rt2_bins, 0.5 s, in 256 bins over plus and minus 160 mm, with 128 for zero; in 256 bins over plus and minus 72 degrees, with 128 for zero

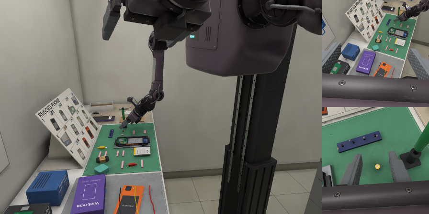R 285 -586 46, 66 -35 -67, -47 -88 0, 42. L 353 172 556, 15 -88 -45, -99 -11 -13, 110. Base. Camera 452 545 562, -32 -89 -34, -94 34 0

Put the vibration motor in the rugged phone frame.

0 127 127 113 128 129 128 212 128 128 128 128 128 128 0 128 128 128
